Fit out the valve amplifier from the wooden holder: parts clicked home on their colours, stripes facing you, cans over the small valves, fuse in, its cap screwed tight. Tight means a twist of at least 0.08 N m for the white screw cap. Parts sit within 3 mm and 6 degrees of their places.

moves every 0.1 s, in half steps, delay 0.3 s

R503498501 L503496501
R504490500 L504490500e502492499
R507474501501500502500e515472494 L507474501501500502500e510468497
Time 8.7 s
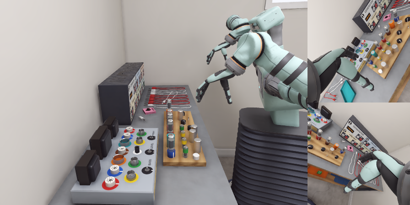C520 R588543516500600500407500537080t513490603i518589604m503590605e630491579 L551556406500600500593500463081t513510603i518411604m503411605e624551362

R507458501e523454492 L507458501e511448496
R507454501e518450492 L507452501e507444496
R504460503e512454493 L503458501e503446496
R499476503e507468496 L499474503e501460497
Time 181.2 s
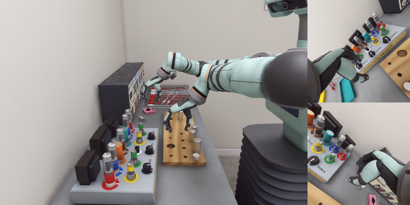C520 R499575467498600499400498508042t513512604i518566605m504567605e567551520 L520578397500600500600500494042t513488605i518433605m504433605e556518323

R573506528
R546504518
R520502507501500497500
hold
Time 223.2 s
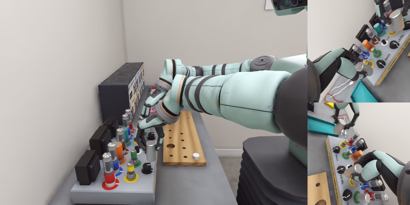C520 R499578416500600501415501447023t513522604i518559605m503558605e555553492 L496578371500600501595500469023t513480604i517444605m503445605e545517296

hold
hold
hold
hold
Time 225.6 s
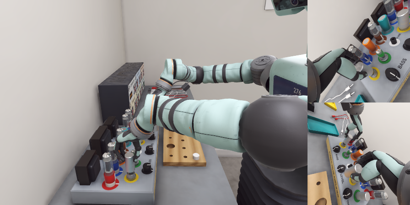C520 R499578417500600500415500447023t513522604i518559605m503558605e555553491 L479591375500600502594501467023t512480604i518444605m503445605e539530304

hold
Ri499495499m501496498
Lt502491499m500502500
Lt502493499i500505499
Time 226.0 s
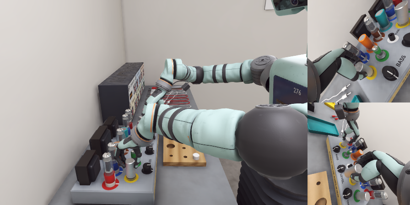C520 R499578417500600500415500447023t513522604i518559605m503558605e555553491 L479596375500600502594501467023t512480604i518444605m503445605e539533304

Lt500497500i500502500m500501500
Rt501507499i500496500m500498500 Lt499500500i500499500m500499500
Rt501505499i500497500 Lt500501500i500499500m500498500
Lt500502500i500498500m500498500
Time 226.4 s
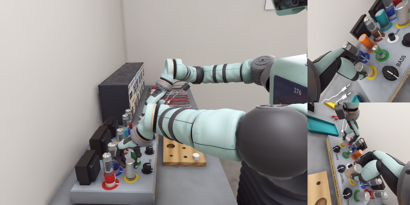C520 R499578417500600500415500447023t513522604i517559605m504557604e555553491 L479596375500600502594501467023t513480605i518444605m503445605e539533304

Rt500505499 Lt500502500i500497500m500497500
L504496500t500506500i500494500m500493500
Lt500505500i500494500m500493500
Lt501502500
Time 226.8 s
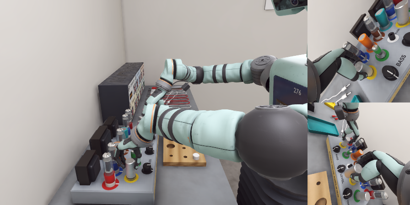C520 R499578417500600500415500447024t513522604i517559605m504558605e555553491 L479596375500600502594501467027t512482605i518442605m503443605e539533304

hold
L502494499
L502480499
L503466501e500480504
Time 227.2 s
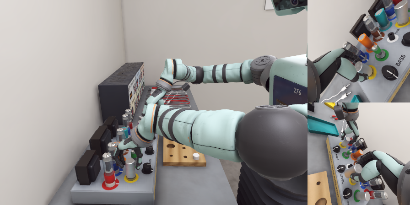C520 R499578417500600500415500447024t513522604i517559605m504558605e555553491 L479596375500600502594501467038t512486605i518436605m503436605e539533304

L505462502498500501500e501472506
L507466501497500499500e499482507
L504480500497500499500e498496505
Le499500503
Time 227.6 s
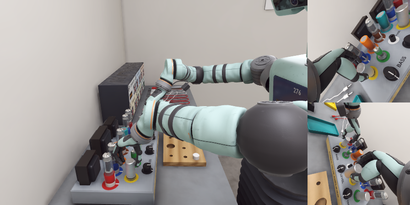C520 R499578417500600500415500447024t513522604i517559605m504558605e555553491 L479593375500600502594501467038t513486605i518436605m503436605e539531304

hold
Lt500496500i500503500m500503500
Lt500490500i500509500m500509500
Lt500487500i500512500m500512500
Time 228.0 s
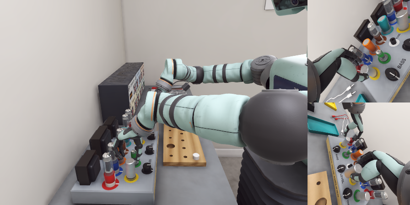C520 R499578417500600500415500447024t513522604i517559605m504558605e555553491 L480589375500600500594500467038t513486605i518436605m503436605e539528304

Lt500488500i500512500m500512500
Lt501489497i499507498m500504499
Lt500499500i500502500m500502500
Lt500496498i500504499m500502499
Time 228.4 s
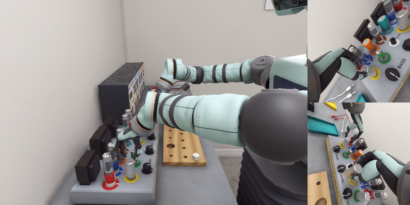C520 R499578417500600500415500447024t513522604i517559605m504558605e555553491 L480589375500600500594500467022t513478605i518443606m503443605e539528304

Lt501483493i499513495m500508497
Lt499500500i500501500m500501500
Lt501490497i500506498m500503499
L504498500t500507503i501496502m500498502
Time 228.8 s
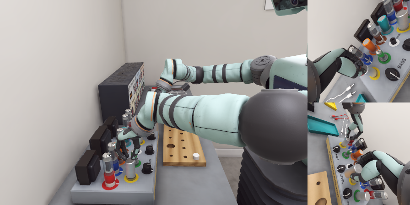C520 R499578417500600500415500447024t513522604i517559605m504558605e555553491 L480589375500600500594500467008t513470604i518450605m503449605e539528304

L504506500t501498500i500502500m500502500
L502514499t500507502i500496501m500498501
L502522499
L502528499i500496501
